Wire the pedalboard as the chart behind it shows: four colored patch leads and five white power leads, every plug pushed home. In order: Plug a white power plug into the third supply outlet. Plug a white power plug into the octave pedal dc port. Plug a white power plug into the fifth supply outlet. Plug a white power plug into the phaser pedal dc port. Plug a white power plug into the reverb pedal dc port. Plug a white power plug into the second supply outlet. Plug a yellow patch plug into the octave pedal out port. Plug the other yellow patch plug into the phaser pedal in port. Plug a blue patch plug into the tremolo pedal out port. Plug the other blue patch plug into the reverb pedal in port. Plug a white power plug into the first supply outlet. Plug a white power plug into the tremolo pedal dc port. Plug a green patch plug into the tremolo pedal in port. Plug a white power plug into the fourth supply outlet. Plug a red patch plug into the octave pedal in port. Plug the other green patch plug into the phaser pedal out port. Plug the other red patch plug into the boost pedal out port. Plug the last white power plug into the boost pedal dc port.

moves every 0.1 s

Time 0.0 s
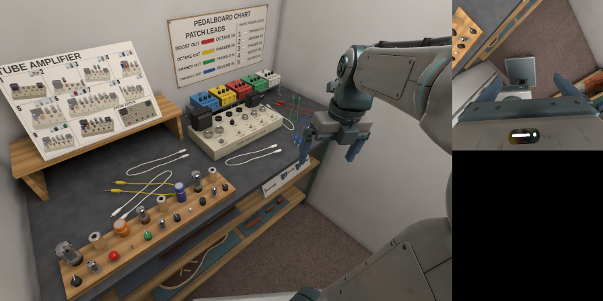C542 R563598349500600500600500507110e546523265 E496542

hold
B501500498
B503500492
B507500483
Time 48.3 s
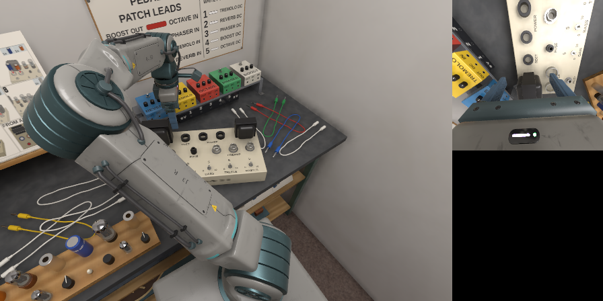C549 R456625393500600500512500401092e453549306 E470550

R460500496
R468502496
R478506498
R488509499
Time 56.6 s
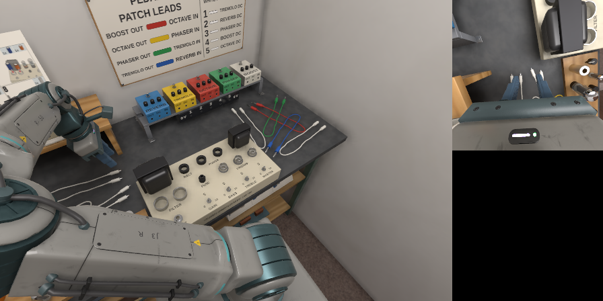C549 R414634354521597510544500410027e442556270 E470550

R471542507504505492500
R477540506504504494495
R483536505503503496500
R488531503502502497500
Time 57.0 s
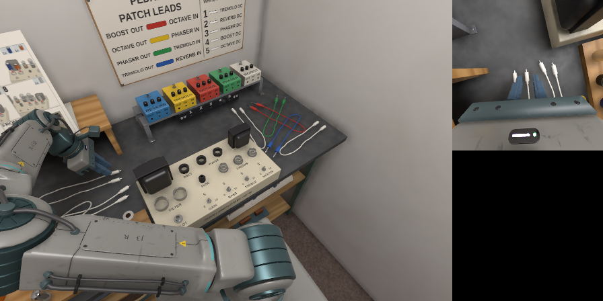C549 R404650356530594513539500408022e431573274 E470550

R493525502
R497520501
R500511500500500500500e496509499
hold
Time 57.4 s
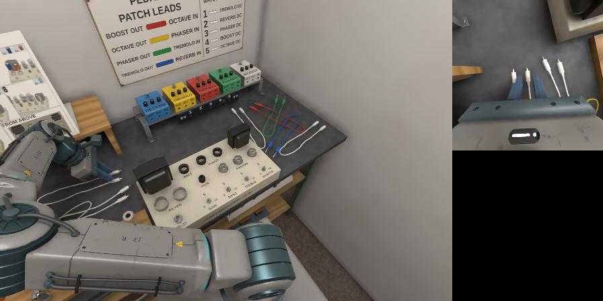C549 R403658357532594514539500408022e428579275 E470550

hold
hold
hold
hold
R500509500
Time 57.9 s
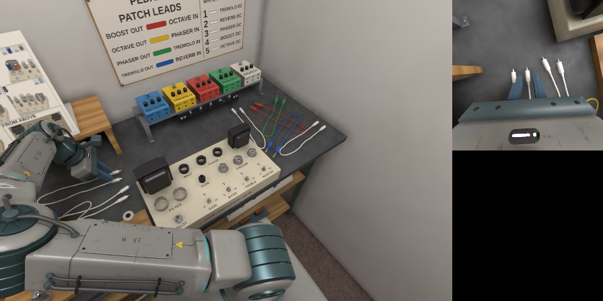C549 R403657357531594514539500408022e428580275 E470550

R499518501
R499518501
R500513500
R501509499
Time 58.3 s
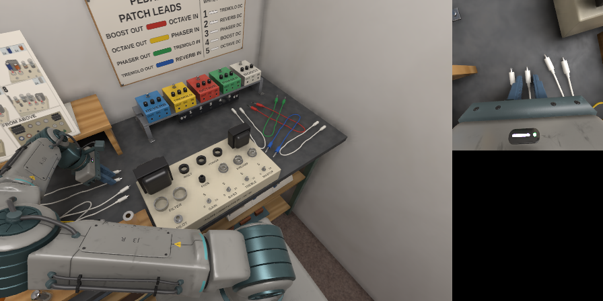C549 R403664357532594514539500408022e426583276 E470550

R500507500
hold
R500501500
R500500500499500500478
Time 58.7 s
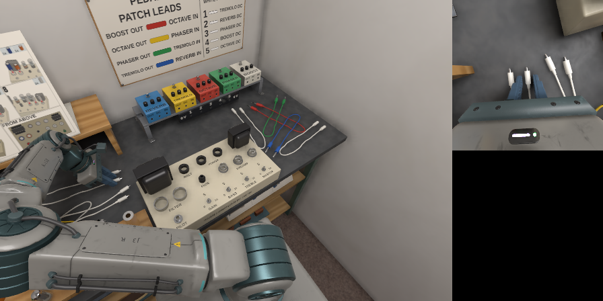C549 R403666357531594514539501408022e426584276 E470550

hold
R500500500500500500500
hold
hold
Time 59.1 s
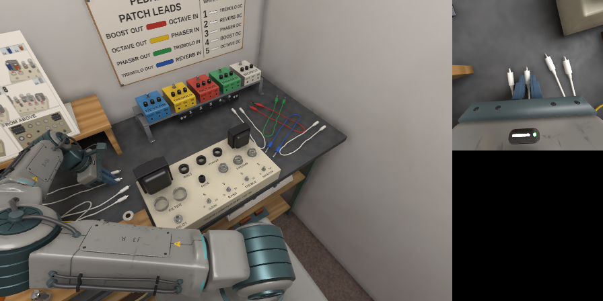C549 R403666357531594513539500408010e426584276 E470550

hold
R504491503
R510483508500498500500
R520482517500495500500
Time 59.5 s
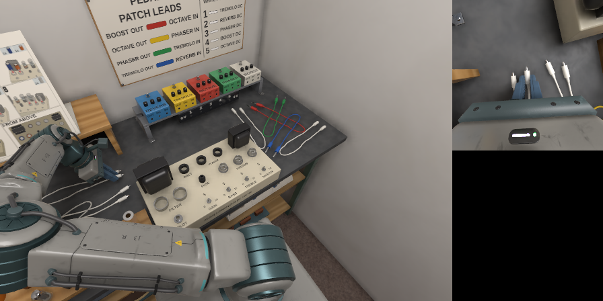C549 R406662359531594514541500409010e427581277 E470550

R529485525500491500500
R538487533500486500500e508481511
R543489538500481499500
R544491539501477499500
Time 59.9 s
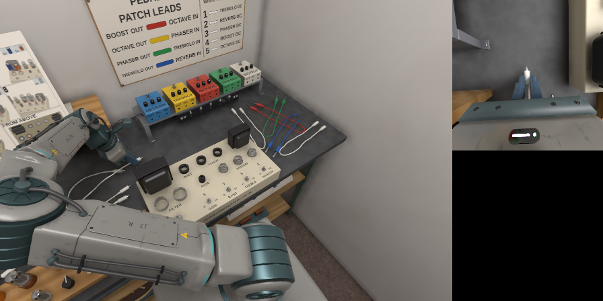C549 R422657374527594521561500421010e431573282 E470550

R545492539501474500500
R545492539500471500500
R544494540500469499500
R543495540500468499500
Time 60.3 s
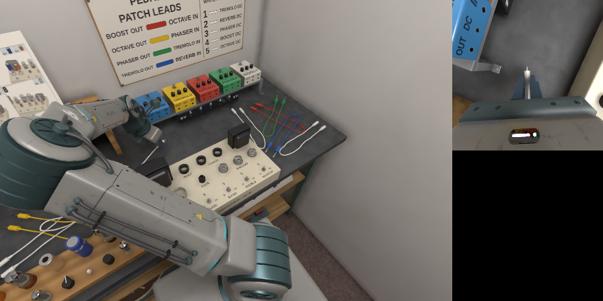C549 R442654391516594531589500455010e441558295 E470550

R543496539500468500500
R544496539500468500500e549470548
R543497538500468500500e554476549
R542498538500468500500e558482549
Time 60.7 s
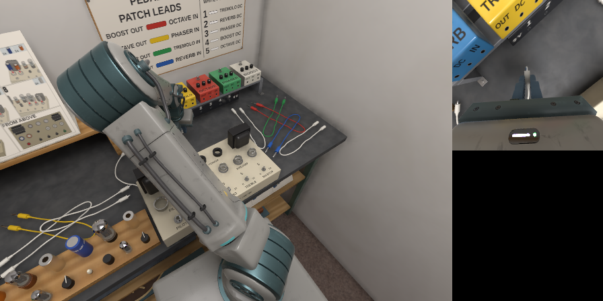C549 R460653408500594534600500502010e462545316 E470550

R543498539500470500500e559489547
R543500539500472500500e556497544
R542501538500475501500e550504540
R539503535500480501500
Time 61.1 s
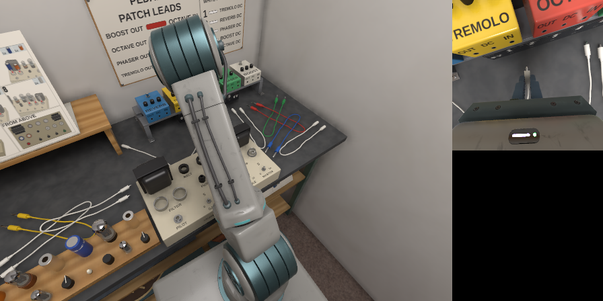C549 R479653425486594531591500540010e485544335 E470550

R535504532500484500500
R529506528501488500500
R522508523501492500500
R512511516500496500500
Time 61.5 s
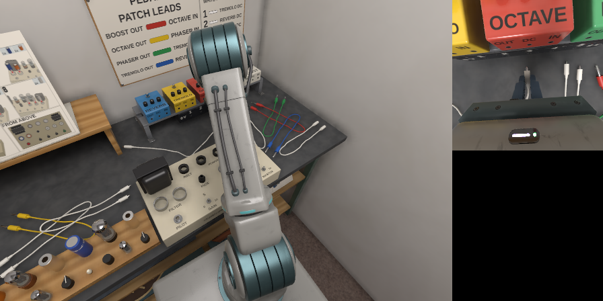C549 R490656436481594529584500555010e497549346 E470550

R503512510500498500500
R499508504
hold
R500500500
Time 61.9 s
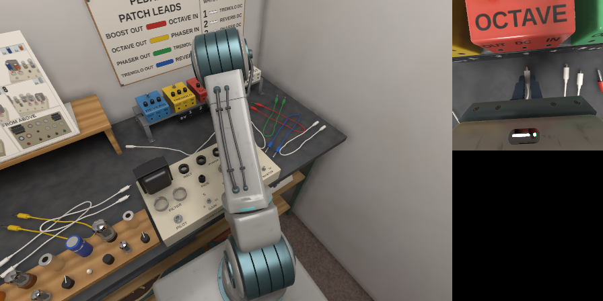C549 R490659438481594529583500556010e498552350 E470550

hold
hold
R499499502
R498499504
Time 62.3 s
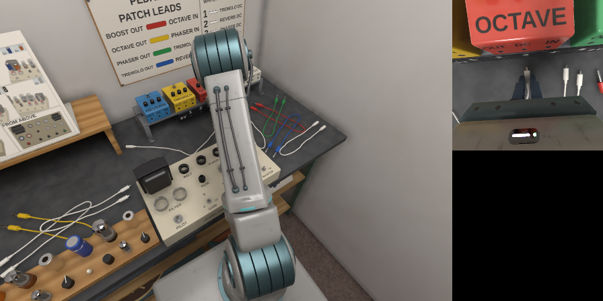C549 R490658439481594529583500556010e498553350 E470550

R497500505
R497500505
R497500505501499501500
R498500505
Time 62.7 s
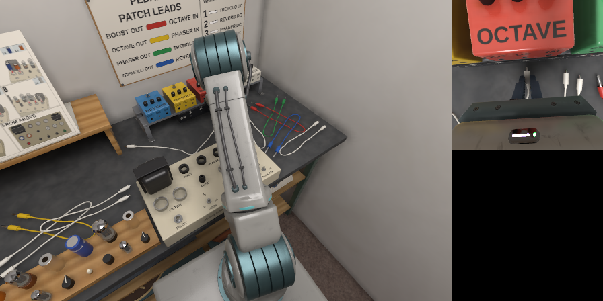C549 R489659441480593529583500556010e497554351 E470550

R498500505
R498500505
R497500505
R497500505
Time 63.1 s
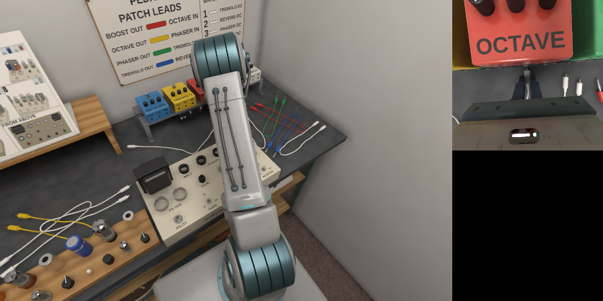C549 R487659443480593529583500556010e497556352 E470550

R497500505
R496500506
R496500507
R495500508
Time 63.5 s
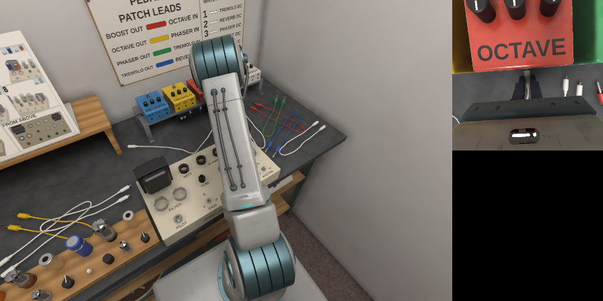C549 R487658444480594528583501557010e496557353 E470550

R494500509
R495500508
R496500506
R497500505
R498500504
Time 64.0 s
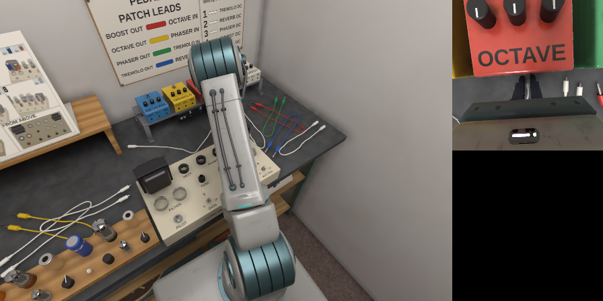C549 R486658445480594528583501556010e495558354 E470550

R499500502
hold
hold
R500500500500500500500
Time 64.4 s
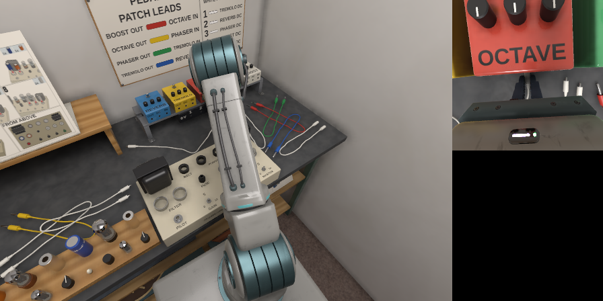C549 R486659445480594529583500556010e496557353 E470550

hold
hold
hold
R499500500500500500510
R499500501
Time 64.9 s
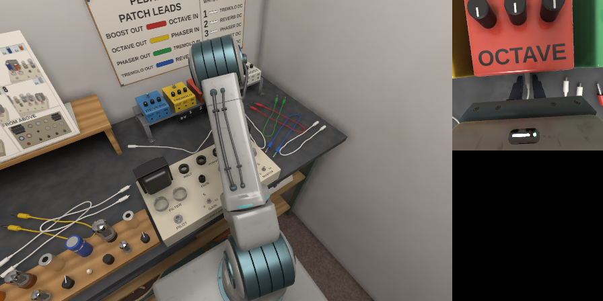C549 R486659445480594529583500556020e496557353 E470550

R499500501501500500500
R500500501
hold
hold
hold
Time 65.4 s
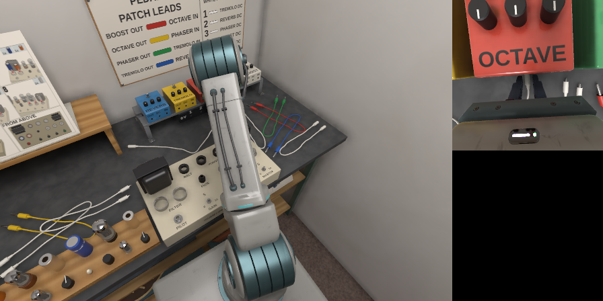C549 R486659445480593530583500556020e496557353 E470550

R502494497
R504484494
R513476495500501500500
R523473498500503500500
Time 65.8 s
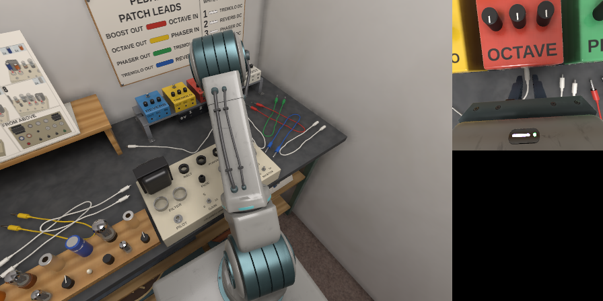C549 R489652444480593530583500556020e497553350 E470550

R534484506500504500500
R540501515500505500500
R537516518499505500500
R529521517499504499500
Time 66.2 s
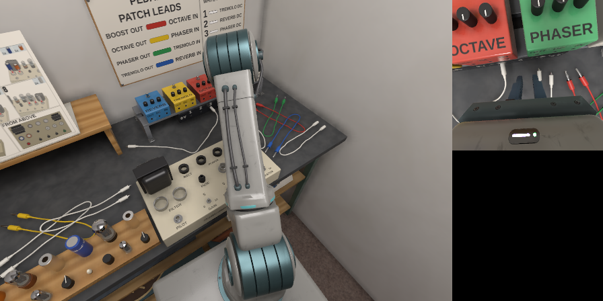C549 R504651448482593531587500550020e504555353 E470550

R518520512
R510519507
R504513503
R501505500
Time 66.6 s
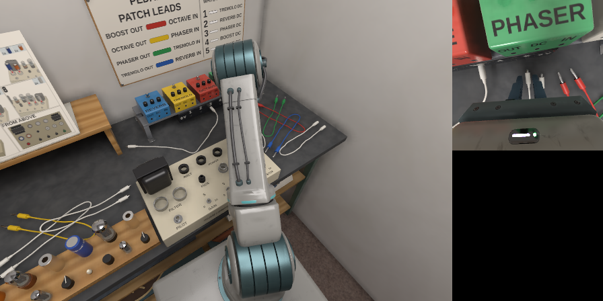C549 R509659452483594531587500548020e506561358 E470550

hold
hold
R501507499
R501514498499499500500
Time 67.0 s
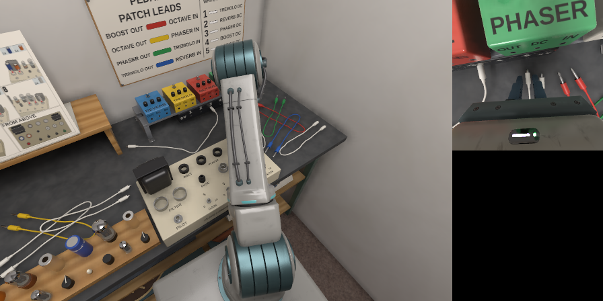C549 R509660452484594531588499548020e506562358 E470550

R501515499
R500511500500499500500
R500509499
R500507500
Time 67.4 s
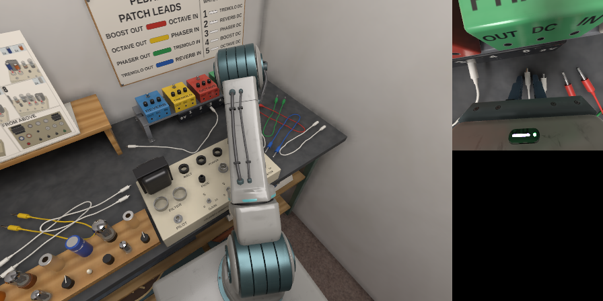C549 R510666451483594530587500550020e507564360 E470550

R500504500
hold
hold
R500503500500500500479
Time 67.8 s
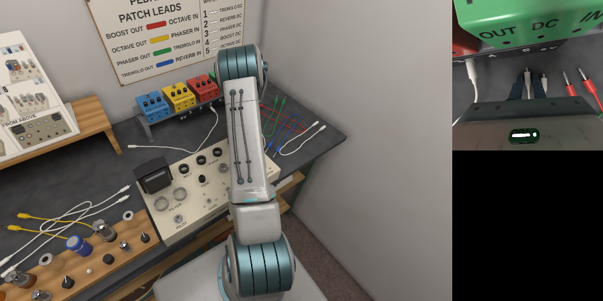C549 R510666451483594530587500550019e507564360 E470550

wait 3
R500503501
hold
hold
R497495499
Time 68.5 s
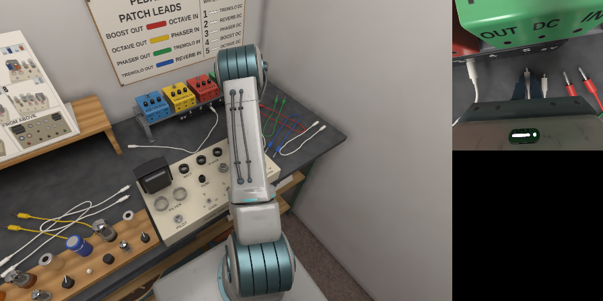C549 R510666451483594530587500550010e507564361 E470550

R493487497
R489478492500499500500e490485489
R486473487
R482469482500498500500
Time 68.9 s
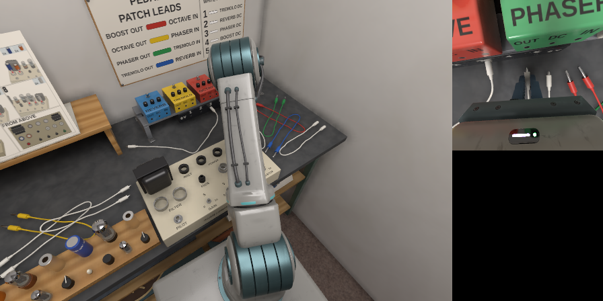C549 R505658448483594530586500550010e504558355 E470550

R480468478500497500500
R478471478499496500500
R478477482499497500500
R478485492500498500500
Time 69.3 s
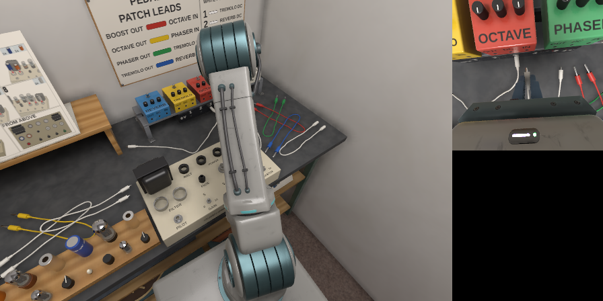C549 R496646439481594529584500554010e500548346 E470550

R479492500500498500500
R484499507
R490503509
R496502506
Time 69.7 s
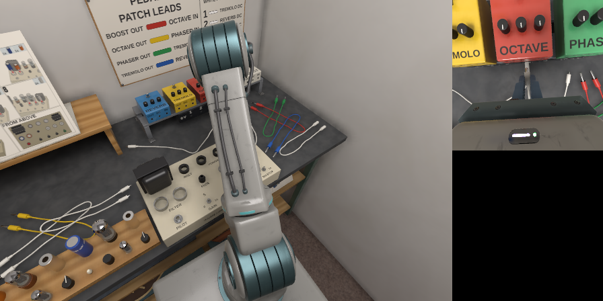C549 R489644441481594528583500556010e497549346 E470550

hold
hold
hold
hold
R500500501
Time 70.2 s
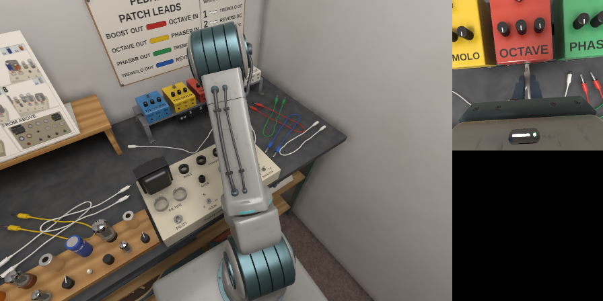C549 R489644441481594529583500556010e497549346 E470550

R499499502
R497498503
R496498504500500501500
R497499505
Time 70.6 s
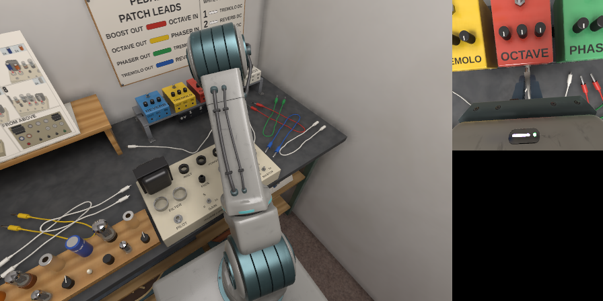C549 R488644443480594529583500556010e497550347 E470550

R497500505
R497500504
R497500506
R496500507
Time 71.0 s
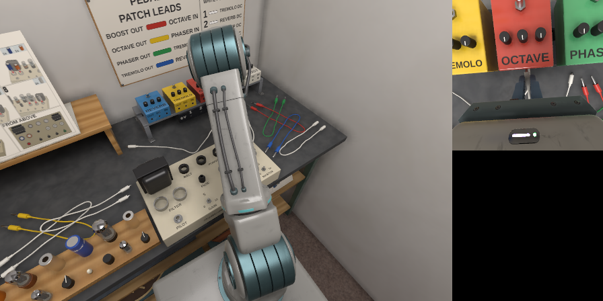C549 R487644444480594528583501556010e496551348 E470550

R495500508
R495500509
R495500508
R497500506
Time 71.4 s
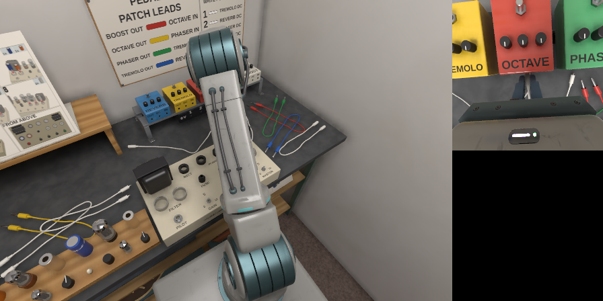C549 R486644446480594527583501556010e496553350 E470550

R498500505
R499500503
R500500502
hold
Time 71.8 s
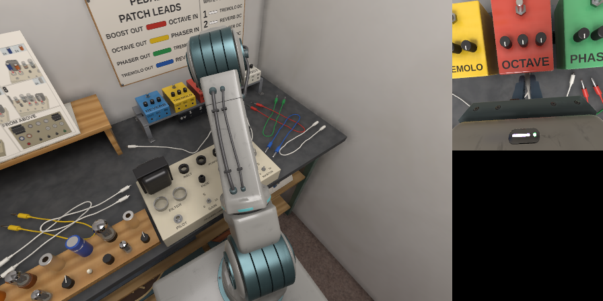C549 R486644445480594528583501556010e496552349 E470550

hold
R500500500500500500500
hold
hold
hold
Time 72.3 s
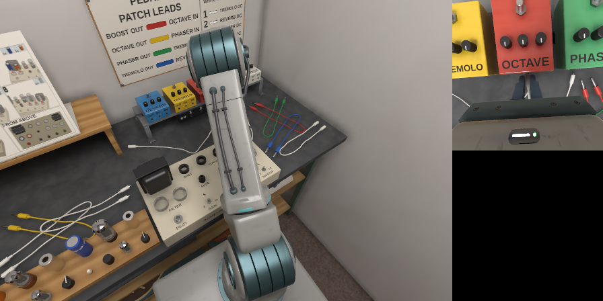C549 R486644445480594528583501556010e496552349 E470550

R500500501500500500510
R499500501
R499500501501500500500
hold
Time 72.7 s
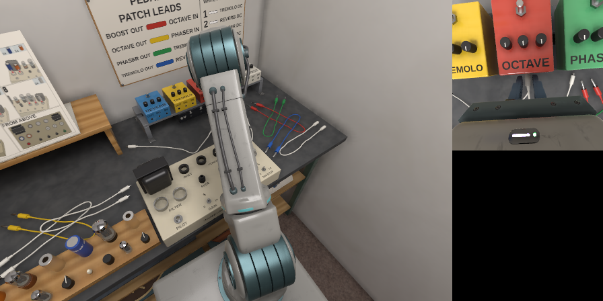C549 R486644445480594529583500556020e496552349 E470550

hold
hold
R502497499
R504488497500501500500
R510484498500502500500
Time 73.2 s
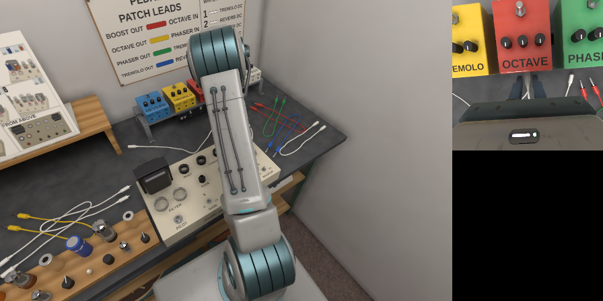C549 R487642445480594529583500555020e496551347 E470550

R523488504500503500500
R536498513500506500500
R543511521500509500500
R543521524500510499500
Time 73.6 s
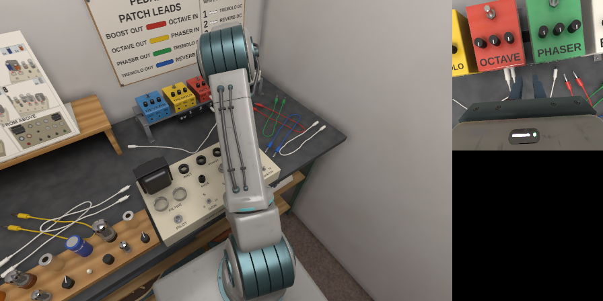C549 R500640450483594531588500548020e501553351 E470550

R540526523500510499500
R534526519500509500500
R525526515501507500500
R517525511501505500500
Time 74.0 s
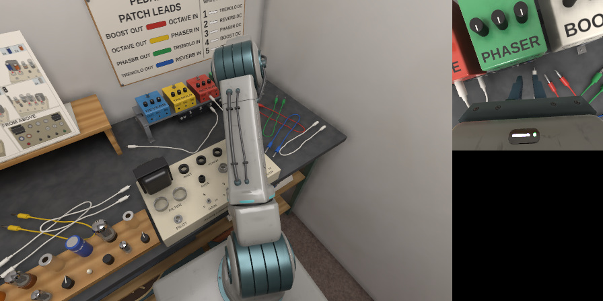C549 R515652458488594532593500536020e507563359 E470550

R509522506
R503516502500501500500
R500508500
hold
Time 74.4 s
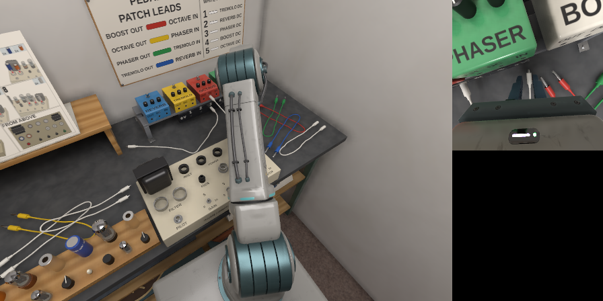C549 R517659460488594533594500534020e508568362 E470550

hold
hold
R502503499500501500500
R503507498
R503509498500501500500
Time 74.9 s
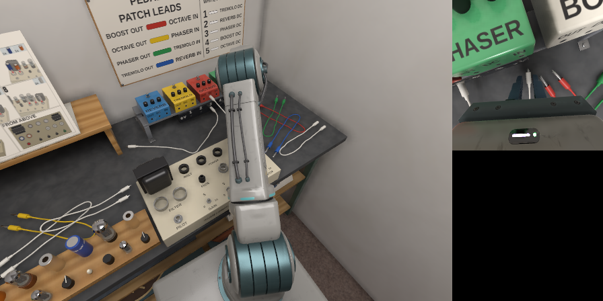C549 R518660459489594533594500533020e508568362 E470550

R502510499
R501511499
R500511500
R500509500
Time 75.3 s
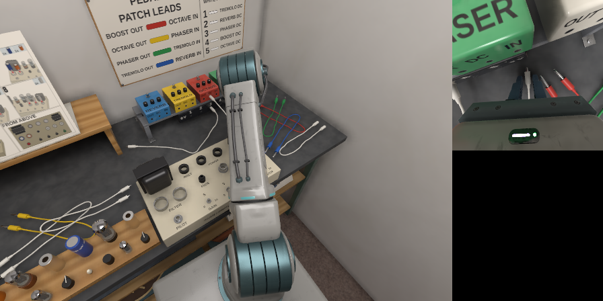C549 R518665459489594533595500532020e509569364 E470550

R500506500
hold
hold
R500502500499500500480
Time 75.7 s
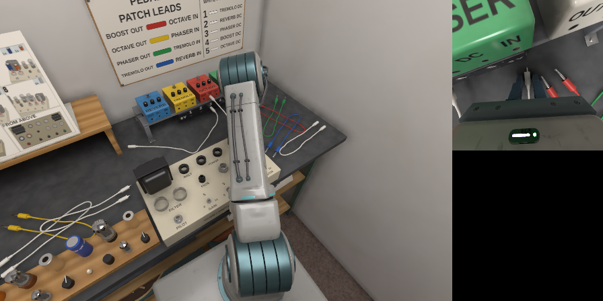C549 R518666459489594533595500532020e509570364 E470550

hold
hold
hold
hold
hold
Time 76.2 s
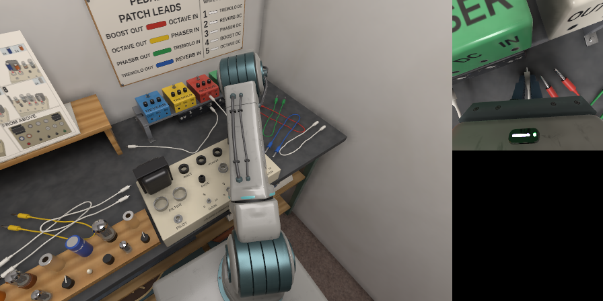C549 R519666459489594532595500532010e509570364 E470550

R496494499e493496496
R492487496500498500500
R490483491501492500500
R489485487501486500500
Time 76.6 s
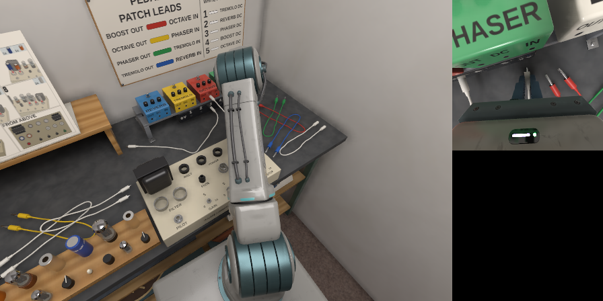C549 R515661456486594532592500540010e507567362 E470550

R488489488500484500500
R487493490500486500500
R489498498500491500500
R491502505500496500500
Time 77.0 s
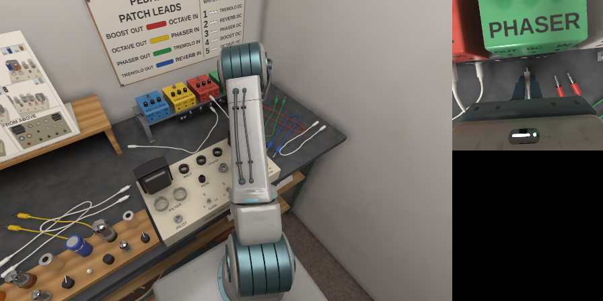C549 R510659454481594530583499555010e509563360 E470550

R494503506
hold
hold
hold
hold
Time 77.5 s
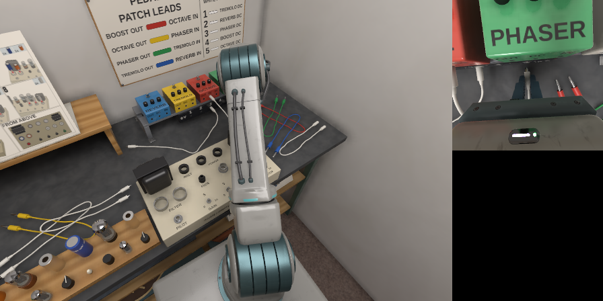C549 R509659455481594530583499555010e509564360 E470550

R500500501
R499499503499499501500
R498498504
R497498505
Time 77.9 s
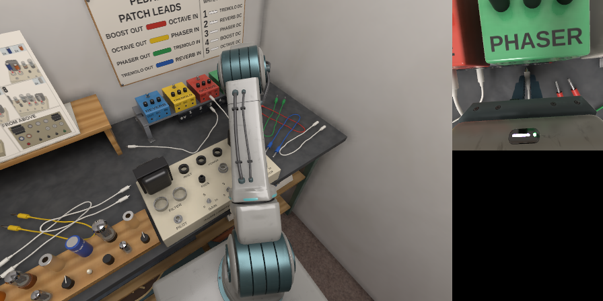C549 R509659456480594529583501556010e509565361 E470550

R496499505
R496500505
R497500505
R496500506
